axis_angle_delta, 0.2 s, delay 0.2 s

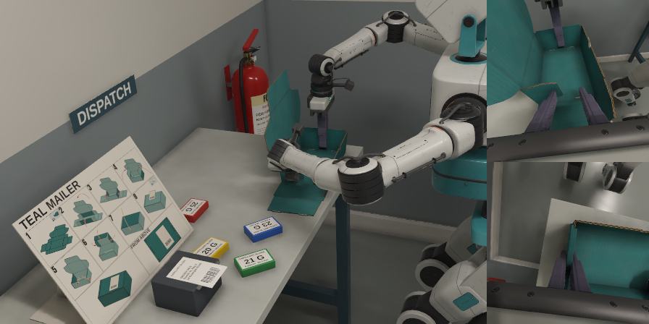R 500 -79 832, 0 0 -100, -9 100 0, 9. L 473 150 843, 7 -76 -64, -100 -9 0, 50. Base. Camera -100 1562 1698, 43 -78 -47, -89 -44 -9

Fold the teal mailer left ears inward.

right position: 0.0 0.0 0.0; rotation: 0.68 -0.24 -0.69 0.2; gripper: 0.8
left position: 2.3 -3.5 -0.1; rotation: -0.66 0.15 -0.74 0.2; gripper: 5.0
base: 0.0 0.0 0.0
